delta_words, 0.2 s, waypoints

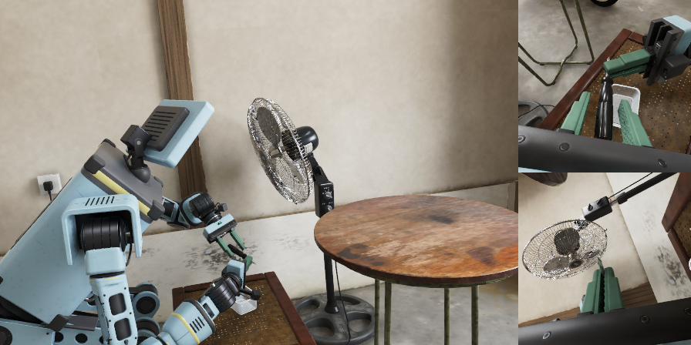R -85 636 1383, 38 -9 92, -14 98 15, 3. L -127 618 1438, 56 69 -47, -77 22 -60, 40. Camera 1176, -2 24 97, 100 8 0

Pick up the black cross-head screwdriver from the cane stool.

R right 0 close 3 L right 4 down 2 near 5 tipnear 4 cw 3 tipright 8
